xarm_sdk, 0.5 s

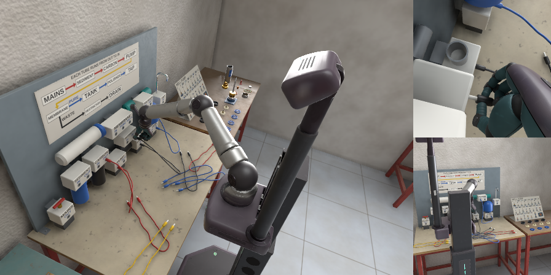R 698 -260 156, 36 42 -84, -15 -86 -49, 0, tips 18 37 105, 18 59 106, 7 44 63, -10 42 56, -22 41 51. Base. Camera 44 754 1161, 19 -76 -62, -93 -35 14
arm.set_servo_cartesian([698.4, -260.1, 156.2, -149.5, -14.1, -18.0])
arm.set_gripper_position(0)
arm.move_thumb(18.1, 37.2, 105.4)
arm.move_index(18.5, 58.7, 106.1)
arm.move_middle(6.5, 44.3, 62.8)
arm.move_ring(-9.9, 41.9, 56.3)
arm.move_little(-21.6, 41.0, 51.4)
base.move(0.0, 0.0, 0.0)

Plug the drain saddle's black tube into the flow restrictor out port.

arm.set_servo_cartesian([702.7, -260.0, 159.5, -149.5, -14.0, -18.5])
arm.move_thumb(22.9, 66.5, 80.8)
arm.move_index(26.1, 29.4, 83.6)
arm.move_middle(6.5, 44.4, 62.8)
arm.move_ring(-10.0, 42.1, 55.9)
arm.move_little(-21.1, 41.0, 51.4)
